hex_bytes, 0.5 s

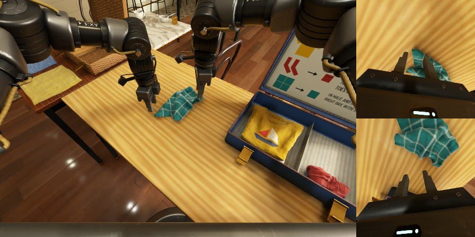R 87 418 465, 0 100 0, -1 0 100, 37. L -110 477 444, 5 100 -1, 18 0 98, 40. Base. Head 0 52. Camera 555, 0 79 61, 100 0 0

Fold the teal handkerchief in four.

7AD7CF7FC8058017E6AA97C67F6861810827AE9A36800800800800800
